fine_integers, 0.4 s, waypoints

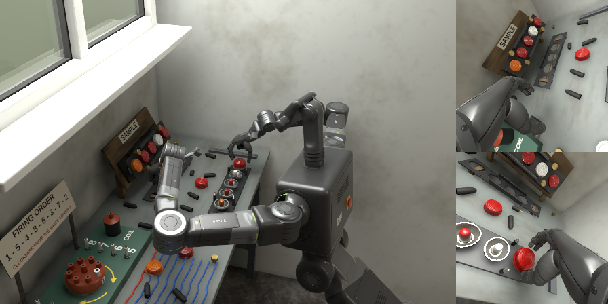R 458 -318 73, 0 0 -100, 100 9 0, 56, tips 15 9 124, 24 80 126, 5 80 125, -10 42 57, -22 41 52. L 539 121 155, 0 0 -100, -87 50 0, 74, tips 15 -2 124, 24 -91 125, 6 -91 125, -10 -40 66, -21 -39 60. Base. Camera -294 1261 1132, 39 -77 -51, -88 -47 2
45824,-31845,7276,21211,23171,-16,5589,1450,893,12430,2385,8010,12565,545,7955,12494,-998,4219,5661,-2197,4142,5151,53934,12070,15472,-15678,27204,4,7426,1525,-184,12431,2404,-9134,12549,610,-9087,12516,-981,-3994,6607,-2091,-3872,5976,0,0,0

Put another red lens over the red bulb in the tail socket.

49125,-25966,10082,20706,23631,21,7332,1450,293,12430,2381,9112,12551,645,9055,12494,-998,4019,6361,-2183,4022,5763,53993,12098,15408,-15685,27211,1,7451,1534,-194,12434,2402,-9153,12548,606,-9106,12517,-987,-3999,6604,-2062,-3865,5981,-7,5,-1
